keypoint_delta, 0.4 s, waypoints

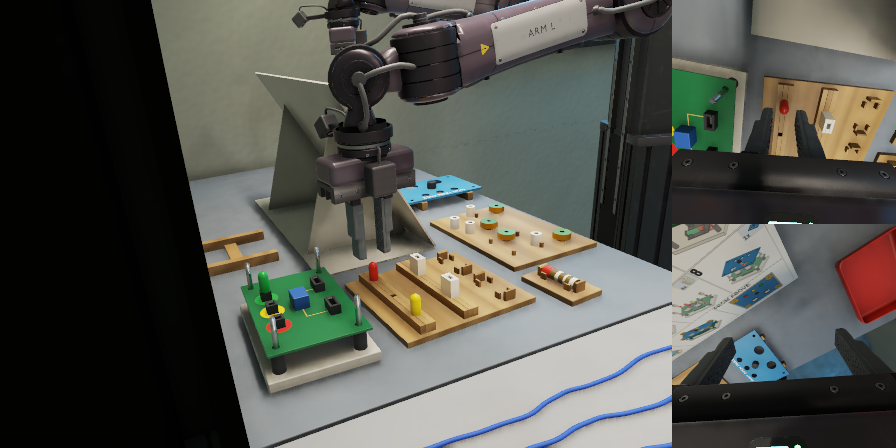R 16 110 1054, 0 100 0, 10 0 99, 110. L 22 255 581, 0 100 0, 90 0 43, 24. Base. Camera 322, -3 36 93, 100 9 0

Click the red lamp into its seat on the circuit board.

R499500500 L501510500500501499499501501 B500500500
